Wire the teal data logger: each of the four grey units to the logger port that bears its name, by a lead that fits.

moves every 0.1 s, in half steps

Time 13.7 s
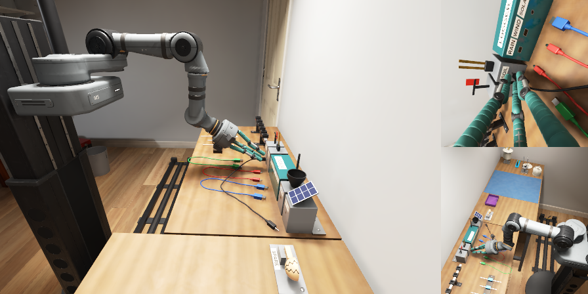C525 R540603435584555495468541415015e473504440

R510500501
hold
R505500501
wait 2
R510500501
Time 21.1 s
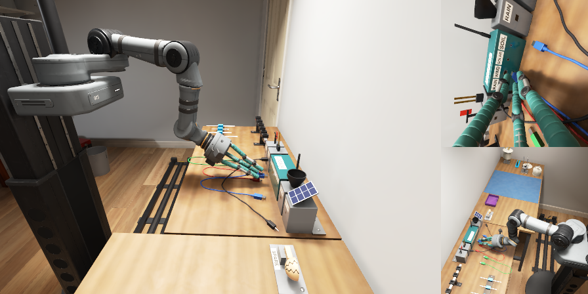C525 R533605411585549484460542419019e470511423

R507482556502476499500
R506488538502482499500
R504492523500488500500
R502496511500494500500
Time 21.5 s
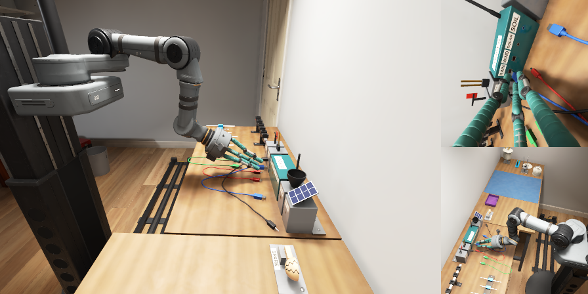C525 R534603419587549494470543415019e471508423

hold
hold
hold
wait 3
R503500501
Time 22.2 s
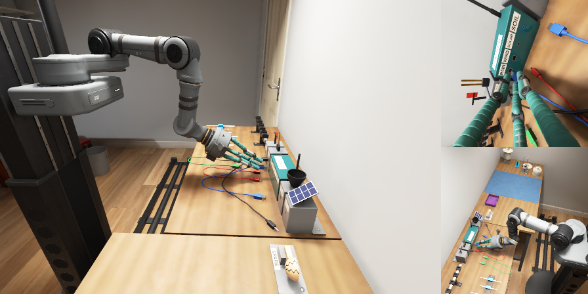C525 R534603419587549494470543415019e471508423

R507500500497500499500
R509500499
R509500499
R511500498
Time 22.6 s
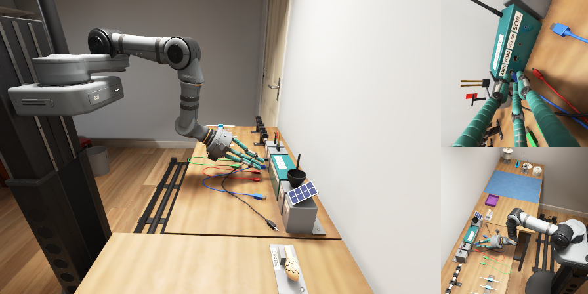C525 R536603419587549494470542414019e471508424

R509500499
R509500499
R509500499
R509500499
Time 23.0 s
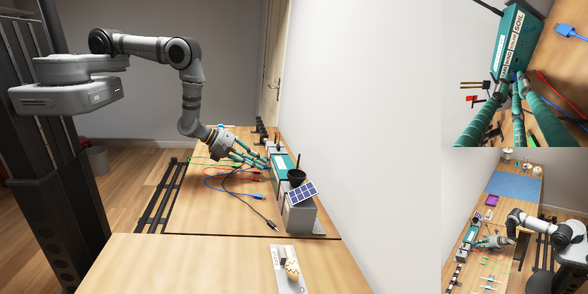C525 R538603419587549494470542414019e472508424

R509500499
R511500498
R509500499
hold
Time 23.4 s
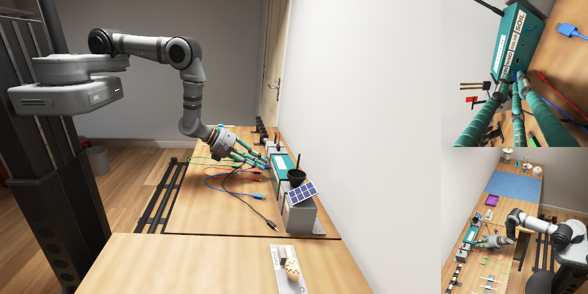C525 R539603419587549494470542414019e473508424

hold
hold
R509498499
R516498500
R521498499
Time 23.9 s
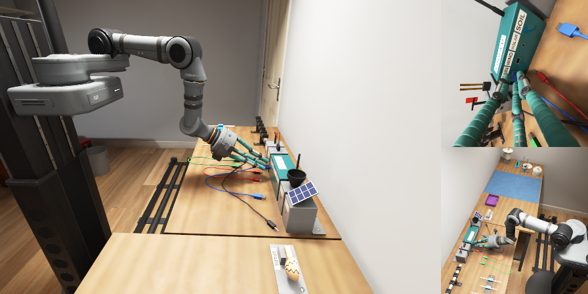C525 R539603419587550493469542415019e473507425

R525496499
R530496499
R532496500
hold
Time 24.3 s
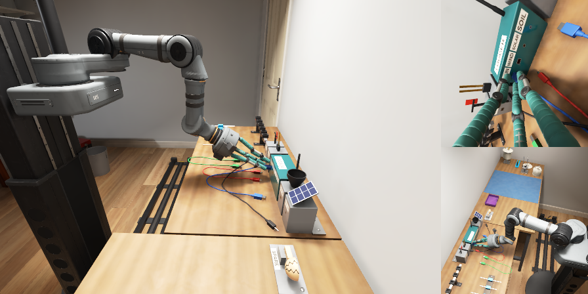C525 R541603418586551493469542415019e474507425

hold
R521496499
R516498500
R511500498
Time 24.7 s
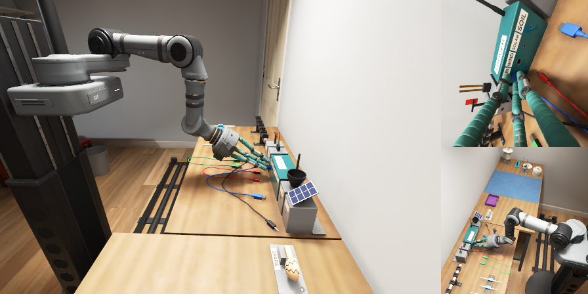C525 R541603418586550494469542415019e474507425

R504500500
R500500500
R496502500
hold
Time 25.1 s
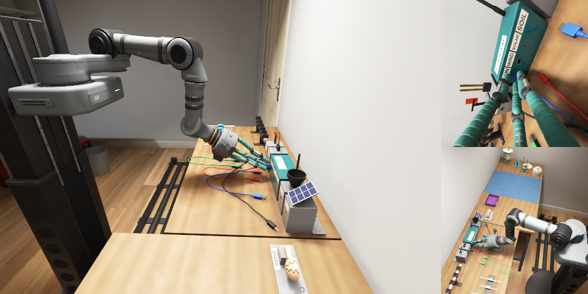C525 R541603418587549494470542414019e473508425

hold
R496502500500500500510
hold
hold
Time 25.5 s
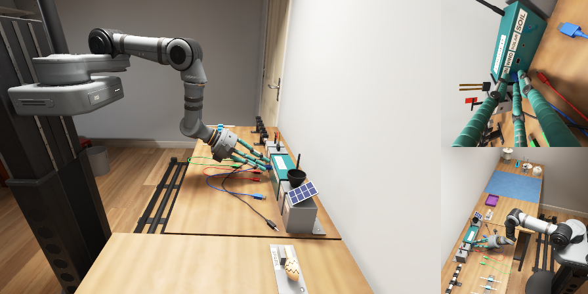C525 R540603419587548494471542414029e473509424

hold
R497496499
R488488500
R478478502
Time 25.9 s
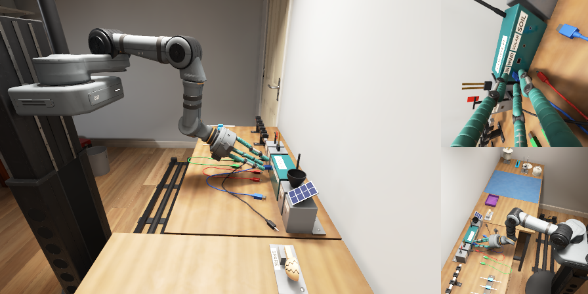C525 R538602419587549494471542414029e472507424

R462478502501504502500
R447482501501508502500
R432498498500514504500e468488517
R425510498501520506500
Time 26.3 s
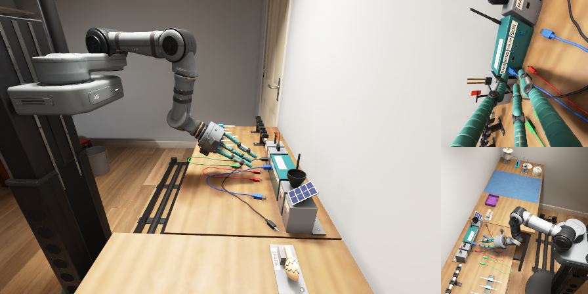C525 R525599418585551487463542417029e468502426

R429514498501520506500
R442514497503516505500
R463510496502512503500
R478506499
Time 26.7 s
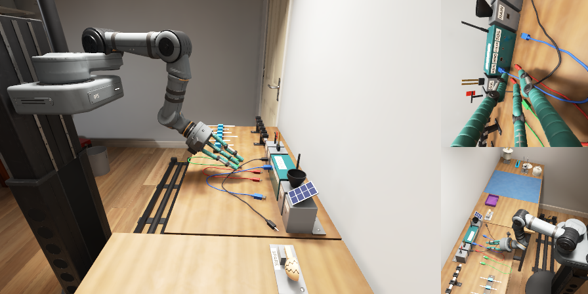C525 R514601418582554479453542422029e464503430

R488502500498504501500
hold
R500500500500500500500
hold
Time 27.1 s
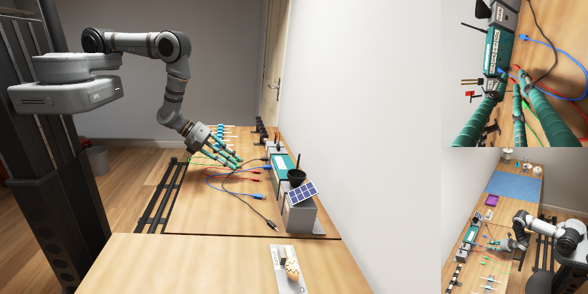C525 R513601418581554479452541423029e463503431

hold
hold
hold
R520496495500500500479
R542492489
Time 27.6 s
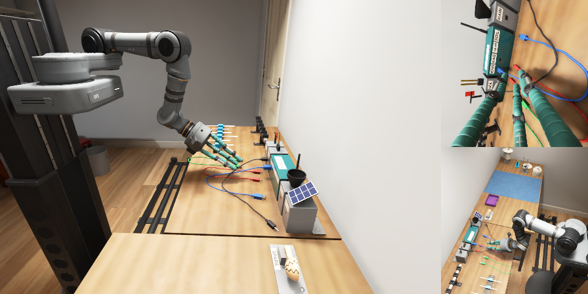C525 R515601418582554479452542423028e464503430

R561488485
R569488483
R555502486
R534518491
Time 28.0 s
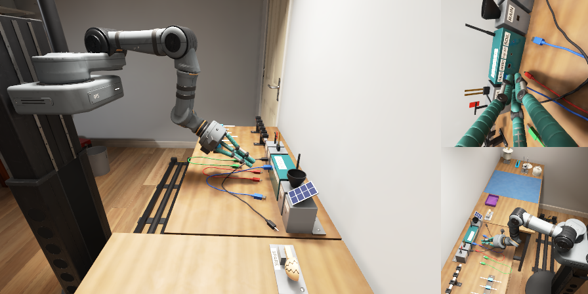C525 R527599414581554478452541423006e469501430

R516532495
R504540500
R498536501
R498526501500500500522
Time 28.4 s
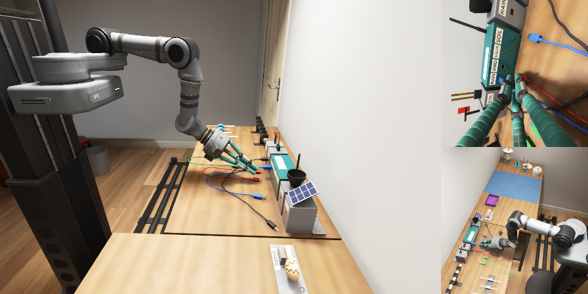C525 R531607414581554479452541423006e470508430

R498514501
hold
hold
R500500500
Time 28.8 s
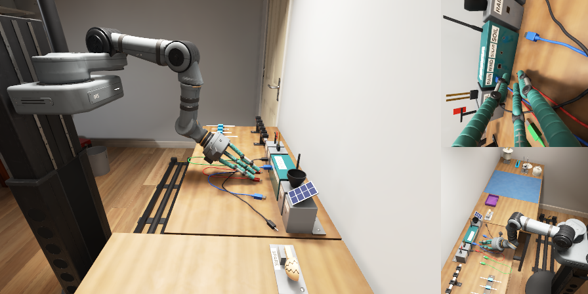C525 R530609414581554479452542423024e470510430

hold
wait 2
R500502500
R500508500
R500516500
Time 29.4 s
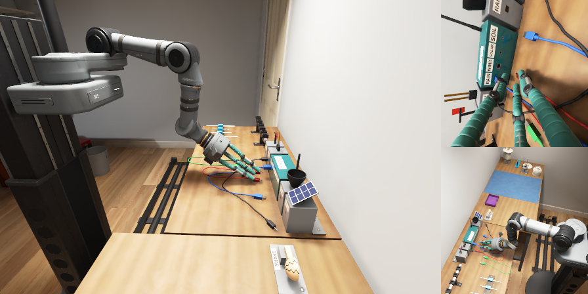C525 R530610414581554479452542423028e470511430

R500518500
R500512500
R500506500
hold
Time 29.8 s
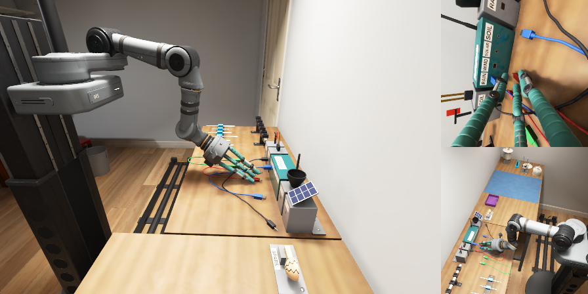C525 R530613414581554479452542423028e470514430

hold
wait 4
R500502500500500500494
R500504500
R502504499
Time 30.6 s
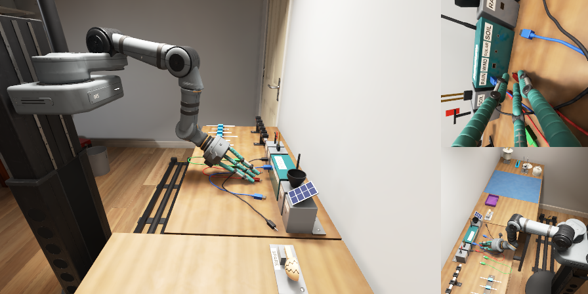C525 R530613414581554479452541423022e470514430

hold
hold
R500502500500500500478
hold
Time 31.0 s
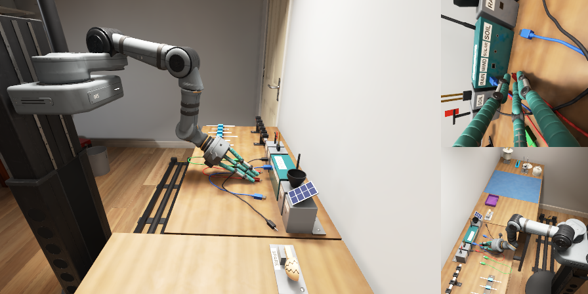C525 R530614414581554479452542423017e470515430

hold
hold
hold
hold
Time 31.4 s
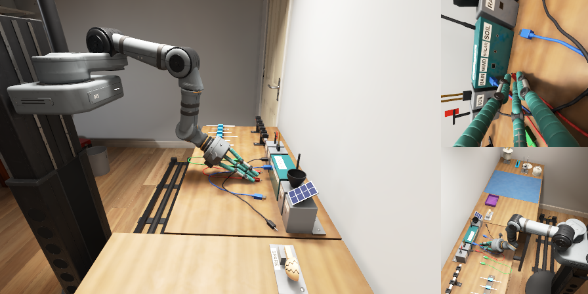C525 R530614414581554479452542423016e470515430

hold
hold
R486496499
R473490497497500499500
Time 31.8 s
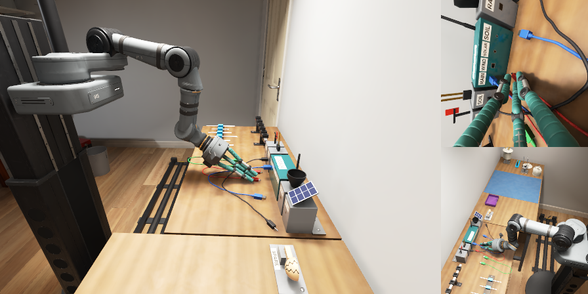C525 R528613414581554479452541422015e470514430

R473478493497496499500
R485468486497490499500
R510470469500484500500
R530476452500482500500
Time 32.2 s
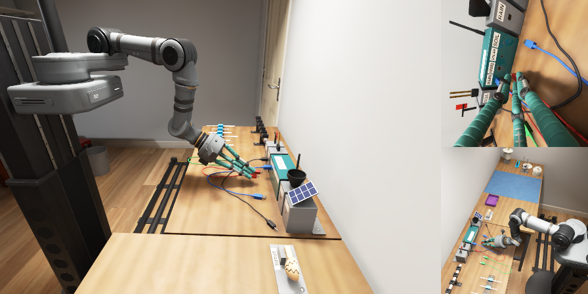C525 R526607410583553483457540419015e469509421

R535480449500482500500
R528484458500484500500
R518488471500488500500
R512492481500494500500
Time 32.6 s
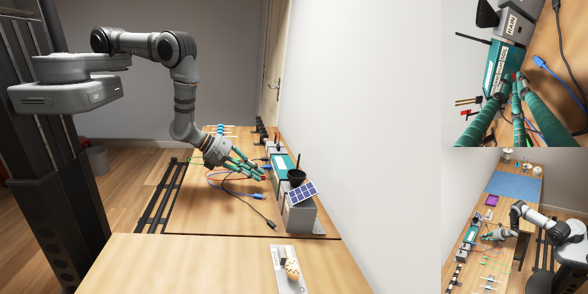C525 R533604400584554493467540414015e470505407

R506496490500498500500
hold
R500500500
hold
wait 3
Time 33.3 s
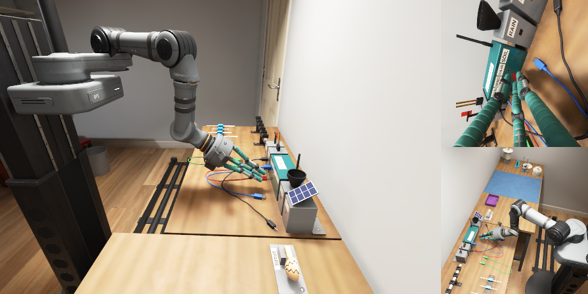C525 R533604400584554493468540414015e470505406

R503500501
R507500500
R511500498
R511498498
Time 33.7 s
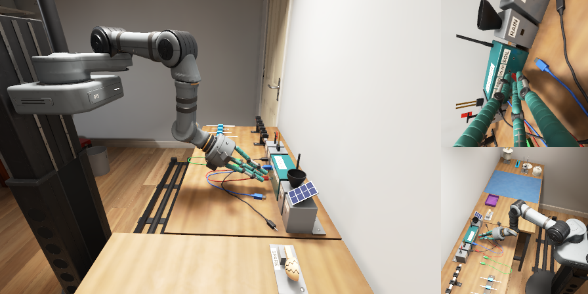C525 R535604400584554493468540414015e470505406

R511498498503500501500
R512500500
R512500500
R510502501
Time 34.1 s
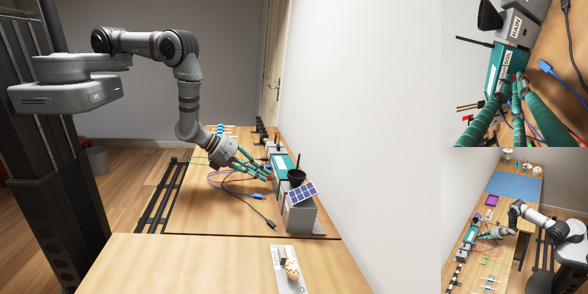C525 R537603400584554494468541415015e471505407

R509500499
R509500499
R512500500
hold
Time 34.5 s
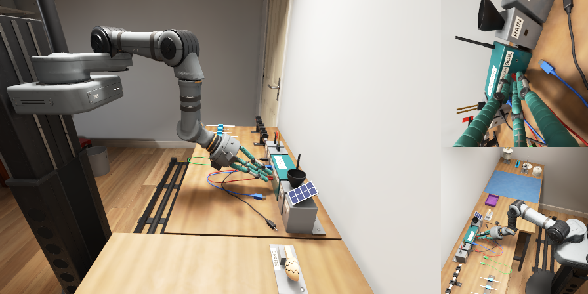C525 R538603400584554494467541415015e472505407

hold
R512500500499498498500
R516500500
R521498499
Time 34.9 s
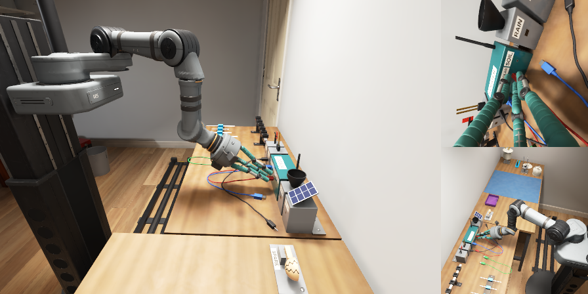C525 R539603399584555494468541415015e472505407

R523498500
R523498500
R526496501
hold
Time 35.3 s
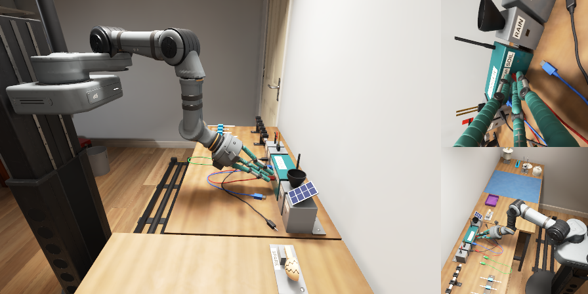C525 R540603399583556494467541415015e473504408

hold
R522498501
R516498500
R510500501
